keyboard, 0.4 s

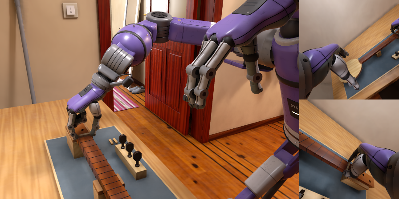R -177 354 648, -3 100 0, -89 -2 -46, 19, tips 15 24 124, 15 71 126, 6 45 63, -10 43 55. L 114 128 369, 0 100 0, 93 0 37, 96, tips 15 12 123, 21 -106 124, 4 -106 125, -13 -107 122. Base. Camera 452, 0 36 93, 100 -1 0

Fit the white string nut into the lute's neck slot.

R> d1 r14 z5 thumb 0 -5 1 index 0 5 -1
